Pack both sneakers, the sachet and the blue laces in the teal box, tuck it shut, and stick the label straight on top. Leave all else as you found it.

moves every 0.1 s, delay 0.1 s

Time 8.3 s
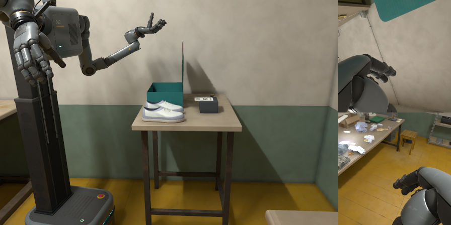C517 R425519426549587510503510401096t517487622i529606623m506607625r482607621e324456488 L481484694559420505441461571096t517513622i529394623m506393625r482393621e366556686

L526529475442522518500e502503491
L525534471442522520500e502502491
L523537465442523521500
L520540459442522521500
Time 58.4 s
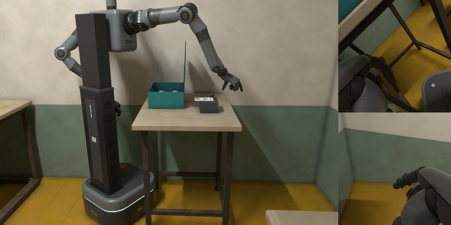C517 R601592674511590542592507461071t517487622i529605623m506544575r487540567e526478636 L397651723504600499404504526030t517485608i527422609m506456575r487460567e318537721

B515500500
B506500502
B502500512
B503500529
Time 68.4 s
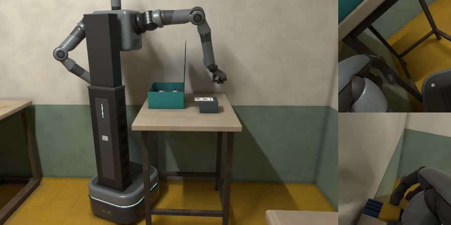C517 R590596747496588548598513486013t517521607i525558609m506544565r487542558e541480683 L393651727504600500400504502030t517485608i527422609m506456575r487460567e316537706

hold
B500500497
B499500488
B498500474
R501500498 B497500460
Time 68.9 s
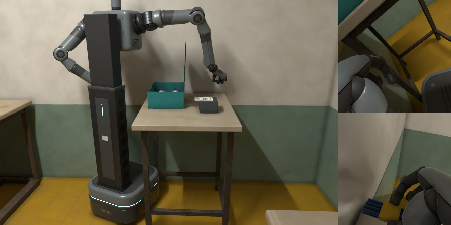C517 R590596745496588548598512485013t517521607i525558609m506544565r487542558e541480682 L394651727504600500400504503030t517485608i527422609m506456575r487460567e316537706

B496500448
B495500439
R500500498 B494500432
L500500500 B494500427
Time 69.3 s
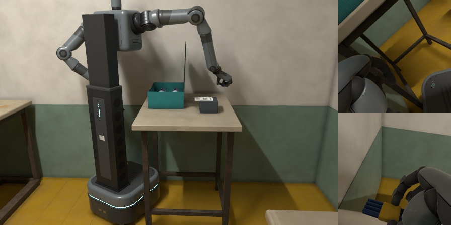C517 R596597717503588548595513471013t517521607i525558609m506544565r487542558e537480662 L398651728504600500402504518030t517485608i527422609m506456575r487460567e319537718

B494500423
R499499500 B494500422
B494500424
B494500427
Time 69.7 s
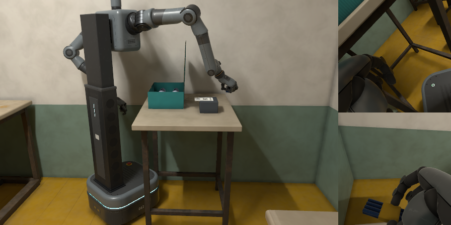C517 R595597673514588546586513451013t517521607i525558609m506544565r487542558e526480632 L405651727504600499408504539030t517485608i527422609m506456575r487460567e325537735

B494500434
B495500443
R500500501 B496500454
R501500502 B497500465
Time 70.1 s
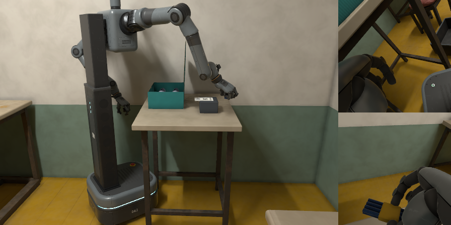C517 R586596634523587543575513435013t517521607i525558609m506544565r487542558e510480608 L411651725503600498417504556030t517485608i527422609m506456575r487460567e334537749

B498500478
R501500502
R501500502 B493500497
B482500493
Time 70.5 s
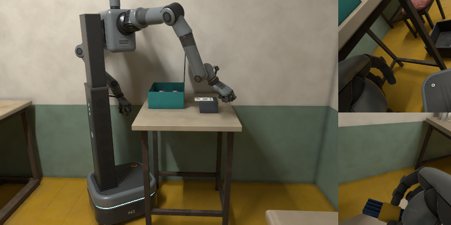C517 R581597621526587541569513429013t517521607i525558609m506544565r487542558e503481600 L413651724503600498422504562030t517485608i527422609m506456575r487460567e338537754

B469500485
R495497497 B458501476
R494497496 B449502471
B442502469
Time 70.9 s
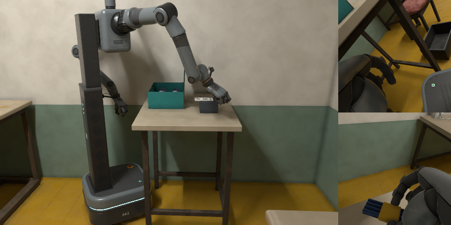C517 R569597611527588540567513427013t517521607i525558609m506544565r487542558e490480592 L404651719503600497424504565030t517485608i527422609m506456575r487460567e330537751

B437502470
B435502469
B437502469
B441502471
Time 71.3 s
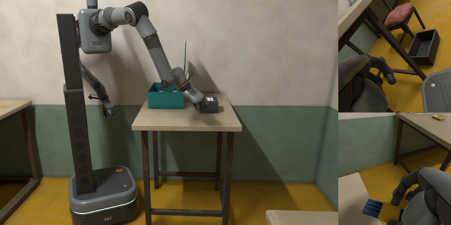C517 R537597584531588537560513421013t517521607i525558609m506544565r487542558e457480573 L383651708503600497431504572030t517485608i527422609m506456575r487460567e313537746

B447502475
B455501479
B466501486
B479501491
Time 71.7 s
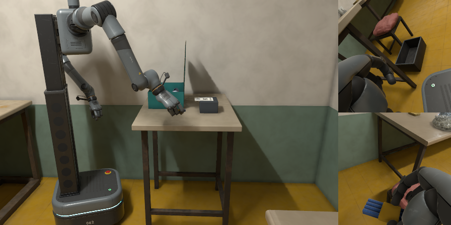C517 R506596563534587535553512416013t517521607i525558609m506544565r487542558e427480559 L363651699503600497437504577030t517485608i527422609m506456575r487460567e297537744

R503501502
hold
hold
hold
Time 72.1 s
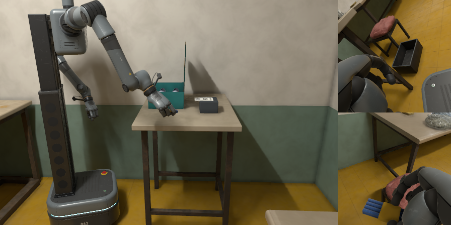C517 R500596559535587534552512415013t517521607i525558609m506544565r487542558e420480556 L359651698503600497438504578030t517485608i527422609m506456575r487460567e293537743

hold
hold
hold
R502500501
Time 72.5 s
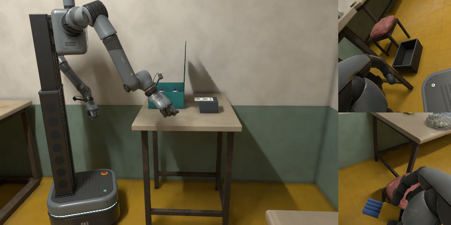C517 R500596560534587534552512416013t517521607i525558609m506544565r487542558e420480556 L359651698503600497438504578030t517485608i527422609m506456575r487460567e293537743

R502501503500501500500
R501500504
R501499504500502500500
R501499505500503500500
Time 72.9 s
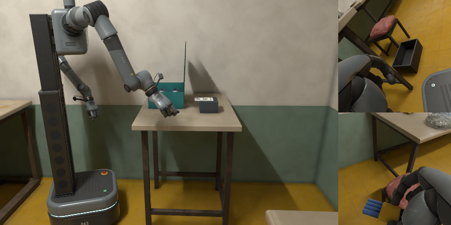C517 R501597561535587534551513415013t517521607i525558609m506544565r487542558e421480557 L359651698503600497438504578030t517485608i527422609m506456575r487460567e293537743

R502500506499503501500
R503501507499504501500
R504500509499505500500
R503500511499506501500
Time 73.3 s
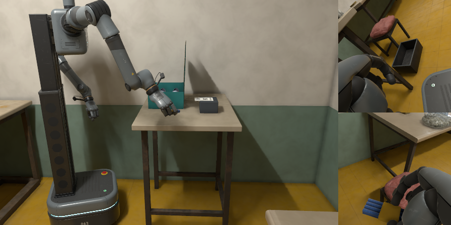C517 R502596563536588531547512413013t517521607i525558609m506544565r487542558e423479559 L359651698503600497438504578030t517485608i527422609m506456575r487460567e293537743

R503500511499507501500
R504500513499508501500
R504500514499509501500
R505499516498511501500e513500514
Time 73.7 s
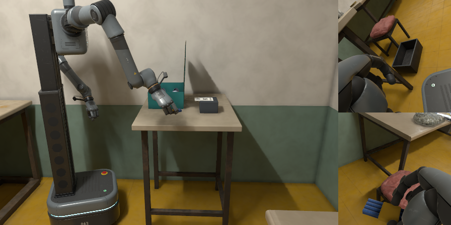C517 R504597567538589527538512408013t517521607i525558609m506544565r487542558e428479563 L359651698503600497438504578030t517485608i527422609m506456575r487460567e293537743

R505500517498512502500
R505499519499513502500
R504499520498514502500
R504500521498515503500
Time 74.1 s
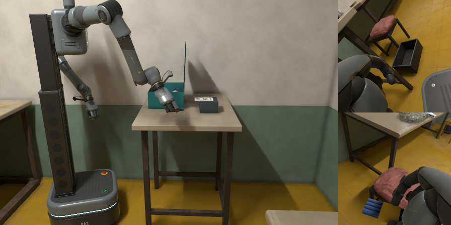C517 R506596574540590519521511403013t517521607i525558609m506544565r487542558e434478570 L359651698503600497438504578030t517485608i527422609m506456575r487460567e293537743

R504500521499517503500
R503499520499518503500
R501500519499518503500t502502499r500500499e517500534
R501500518499518502500e517496540
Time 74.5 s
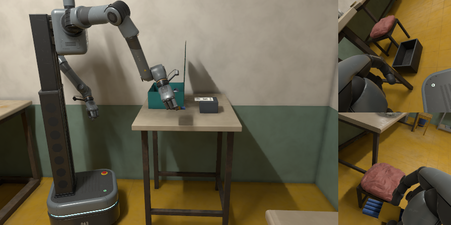C517 R508596583539592508496510401013t517521607i525558609m506544565r487542558e441480580 L359651698503600497438504578030t517485608i527422609m506456575r487460567e293537743

R502498519499521502500
R501498521499525503500e509514524
R499500522499527504500e506524514
R497500522500530505500e504529515
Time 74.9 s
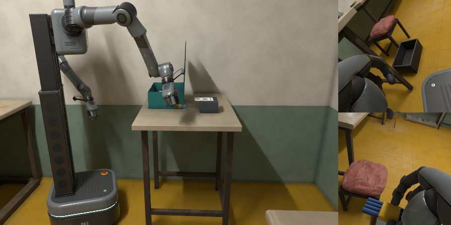C517 R508596591537593496465509407013t518522607i525558609m506544565r487542558e447481594 L359651698503600497438504578030t517485608i527422609m506456575r487460567e293537743

R496500521501533505500e503529519
R496500522502533504500e502528522
R495500521502532503500e501527523
R494499519502531503500e499526522
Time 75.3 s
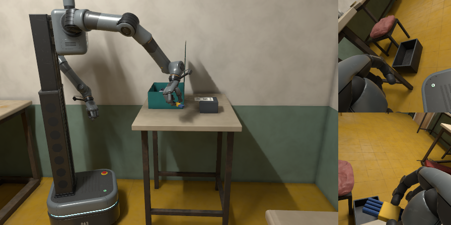C517 R506596600525595483426507433013t518522607i525558609m506544565r487542558e449493601 L359651698503600497438504578030t517485608i527422609m506456575r487460567e293537743

R493499517502530503500e497526521
R493499515502530502500e496524521
R493499515502530502500t500501500e494523522
R492498516503531501500e495521520
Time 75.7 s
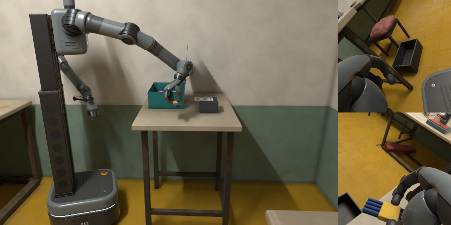C517 R503596608511597478404505473013t518522607i525558609m506544565r487542558e448504611 L359651698503600497438504578030t517485608i527422609m506456575r487460567e293537743

R489498518504536501500e496514512
R487497518504539501500e500502489
R488497517504536501500e502494466
R490495514504531500500e501490455
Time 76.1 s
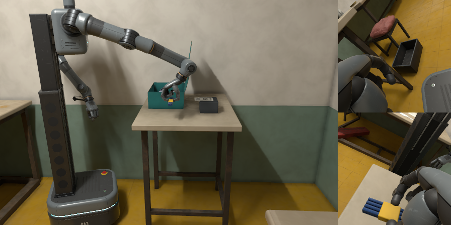C517 R497595617496598482405502532013t518521608i525558609m506544565r487542558e447509610 L359651698503600497438504578030t517485608i527422609m506456575r487460567e293537743

R490495513504527500500e495492454
R490494514503526499500e490495453
R489494515503526499500e487498454
R488493514503524498500e485500456
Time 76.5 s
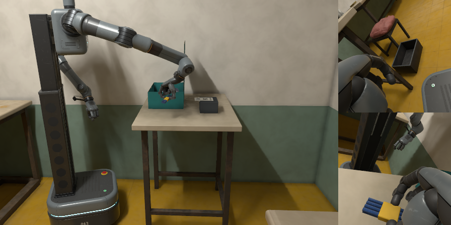C517 R494593622491599488423500564013t518521608i525558609m506544565r487542558e444507595 L359651698503600497438504578030t517485608i527422609m506456575r487460567e293537743

R488492513503523498500e481501458
R488492512504523498500e479502461
R488491512504522497500e478502464
R488490513503521497500e477503468
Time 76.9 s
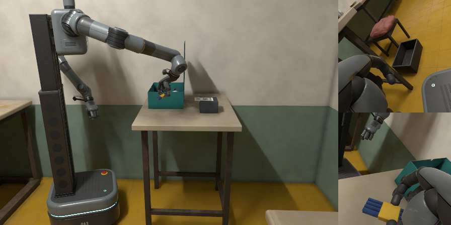C517 R489590629490599496450499587013t518521608i525558609m506544565r487542558e437507578 L359651698503600497438504578030t517485608i527422609m506456575r487460567e293537743

R488490513502520498500e477503472
R488490512502519498500e477504475
R489489511502517497500e477506478
R489489509502516497500e477509481
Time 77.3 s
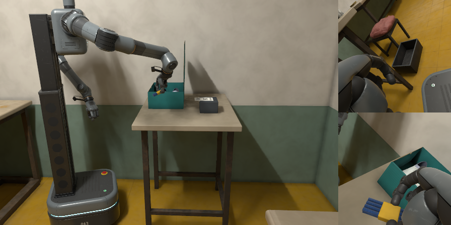C517 R484586634493600501478497598013t518521608i525558609m506544565r487542558e427509566 L359651698503600497438504578030t517485608i527422609m506456575r487460567e293537743

R490489508502514498500e478510484
R491489508502513498500e481510488
R491489508501512498500e481510490
R491489507501511498500e481510491
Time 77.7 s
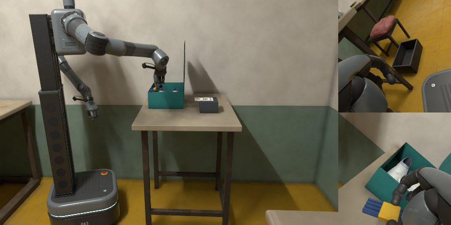C517 R480581638497600505500495600013t518521608i525558609m506544565r487542558e417512559 L359651698503600497438504578030t517485608i527422609m506456575r487460567e293537743

R492489506501511498500e482510492
R493489506500510498500e485509494
R493489505500509498500e487507495
R493490505501508498500e488505495
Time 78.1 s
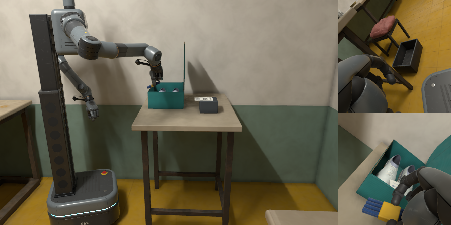C517 R477576641501600505516494599013t518521608i525558609m506544565r487542558e410516556 L359651698503600497438504578030t517485608i527422609m506456575r487460567e293537743

R494492504501507498500e490504496
R496492503500506499500e492504497
R496493502500505499500e493503498
R497495502500504499500
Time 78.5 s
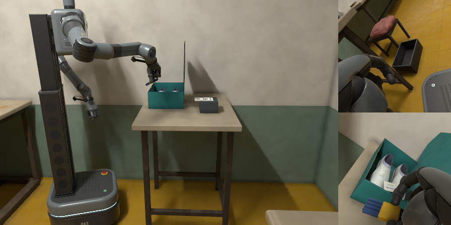C517 R475572643504600506527493596013t518521608i525558609m506544565r487542558e405518554 L359651698503600497438504578030t517485608i527422609m506456575r487460567e293537743

R498497501
R498497501500501500500
R499498500500501500500
hold
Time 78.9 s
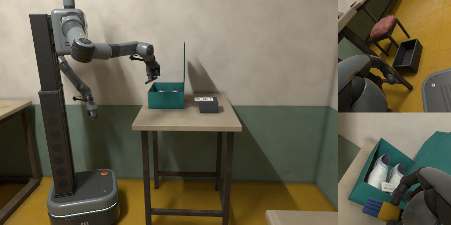C517 R474570643505600506530493595013t518521608i525558609m506544565r487542558e404518554 L359651698503600497438504578030t517485608i527422609m506456575r487460567e293537743

hold
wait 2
R500500501
R501500501
hold
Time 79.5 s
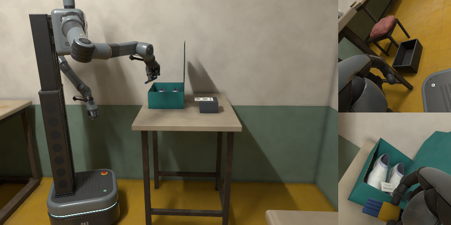C517 R474570643505600506531493595013t518521608i525558609m506544565r487542558e404518554 L359651698503600497438504578030t517485608i527422609m506456575r487460567e293537743

hold
Rt499501499
hold
R500502500 L500502500
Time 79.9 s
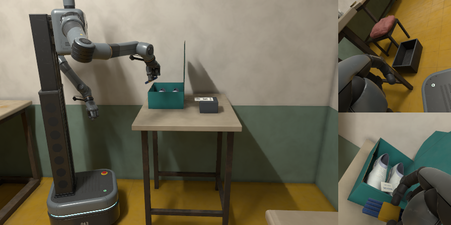C517 R474570643505600506531493595013t517521608i525558609m506544565r487542558e404518554 L359651698503600497438504578030t517485608i527422609m506456575r487460567e293537743

R500508500e499510500 L500508500e500508500
R500516500e499518500 L500516500e499517500
R499521500e499522500 L500521500e499522500
R500521500e500521500 L500521500e500521500
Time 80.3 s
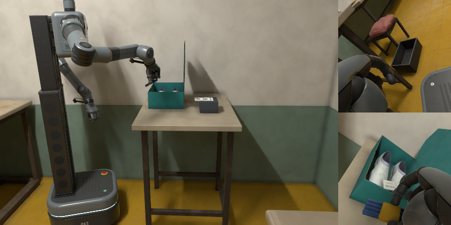C517 R474575643505600506531493595013t517521607i525558609m506544565r487542558e404523554 L359656698503600497438504578030t517485608i527422609m506456575r487460567e293540743

R500517500e500518500 L500517500e499518500
R500509500e500511500 L500510500e499510500
Re500503500
R500500500 L500500500
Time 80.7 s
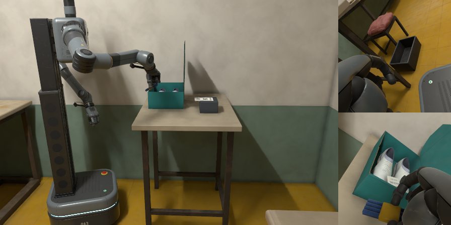C517 R474581643505600506531493595013t517521607i525558609m506544565r487542558e403530554 L359662698503600497438504578030t517485608i527422609m506456575r487460567e293548743

hold
hold
R503501509
R507502520
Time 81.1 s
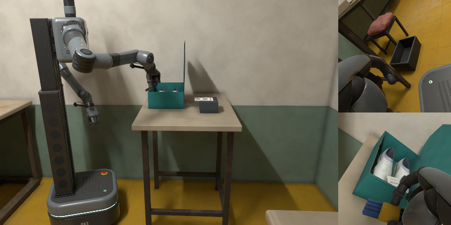C517 R474581644505600506531493595013t517521607i525558609m506544565r487542558e404531555 L359662698503600497438504578030t517485608i527422609m506456575r487460567e293548743

R512504531
R516505540501500500500
R517505545
R518505546
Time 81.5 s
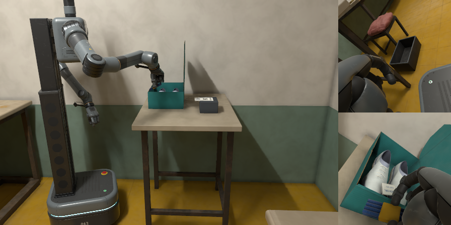C517 R480583658505600506531492595013t517521607i525558609m506544565r487542558e412536562 L359662698503600497438504578030t517485608i527422609m506456575r487460567e293548743

R518504547501499500500
R518505546502499501500
R520506546504498504500
R521506545507497507500
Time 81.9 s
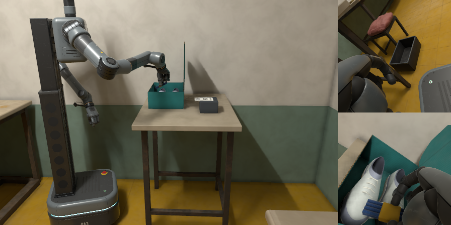C517 R488585678503600508530491595013t517521607i525558609m506544565r487542558e423542579 L359662698503600497438504578030t517485608i527422609m506456575r487460567e293548743

R520505542508497508500t502501499
R518505539508496508500
R514504530506497507500
R509502520504499504500
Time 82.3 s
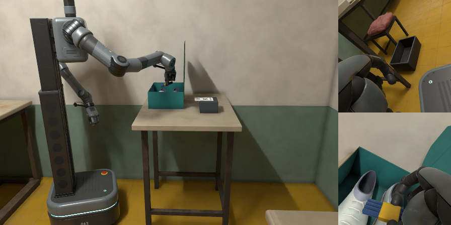C517 R496588696490598519526484595013t518521607i525558609m506544565r487542558e433542599 L359662698503600497438504578030t517485608i527422609m506456575r487460567e293548743

R504501509502500501500
R501500502501500500500
hold
hold
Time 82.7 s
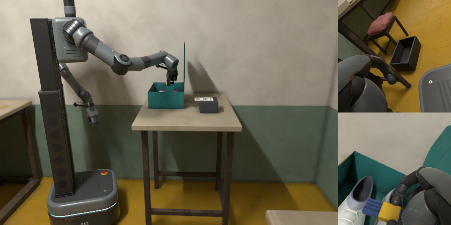C517 R498588699487597521525482595013t518521607i525558609m506544565r487542558e435541606 L359662698503600497438504578030t517485608i527422609m506456575r487460567e293548743

R499511500
R499522501
R498530501
R499531501
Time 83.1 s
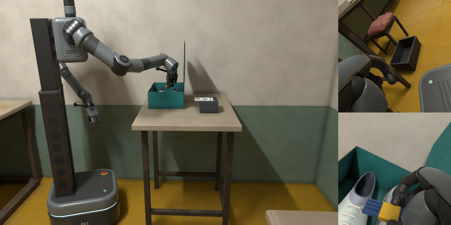C517 R498594700487597521526482595013t518521607i525558609m506544565r487542558e434543607 L359662698503600497438504578030t517485608i527422609m506456575r487460567e293548743

R499526500
R500518500
R500514500
R500511500
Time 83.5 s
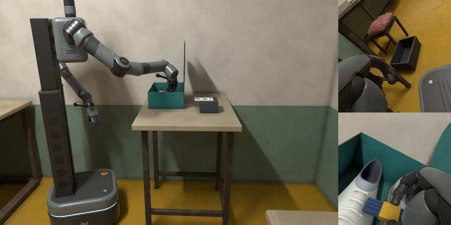C517 R497605700487597521526483595013t518521607i525558609m506544565r487542558e433545611 L359662698503600497438504578030t517485608i527422609m506456575r487460567e293548743

R499507500
hold
hold
hold
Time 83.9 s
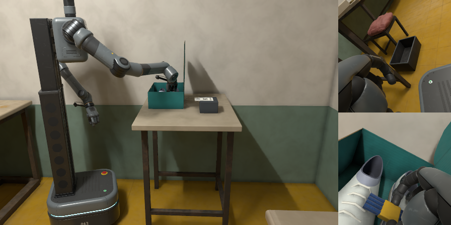C517 R497607700487597521526482595013t518521607i525558609m506544565r487542558e432546612 L359662698503600497438504578030t517485608i527422609m506456575r487460567e293548743

hold
hold
hold
Rt499502500i500497499
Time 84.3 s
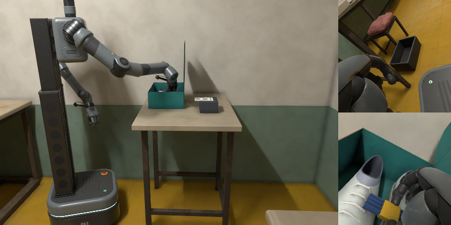C517 R497607700487597521526483595013t518521607i525558609m506544565r487542558e432546612 L359662698503600497438504578030t517485608i527422609m506456575r487460567e293548743

hold
hold
Rt500501499i500498499
Rt501500500i500499500
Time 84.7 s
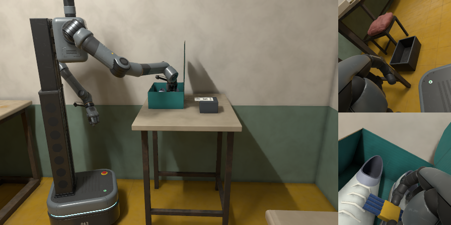C517 R497607700487597521526483595013t517521608i525558609m506544565r487542558e432546612 L359662698503600497438504578030t517485608i527422609m506456575r487460567e293548743

Rt501499500i500501500
Rt500498500i500502500
Rt500497500i500502500
Rt500496500i500503500
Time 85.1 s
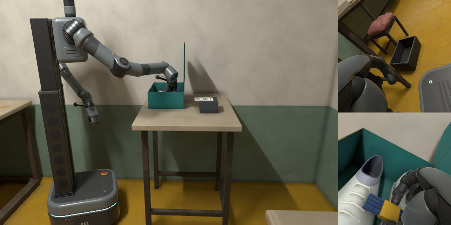C517 R497607700487597521526483595016t518519608i525560609m506544565r487542558e432546612 L359662698503600497438504578030t517485608i527422609m506456575r487460567e293548743

Rt500496500i501508500m500500504r500499503
Rt500498500i501510500m500500506r500499505
Rt500501500m500500506r500499505
Rt499503500m500500506r500499506
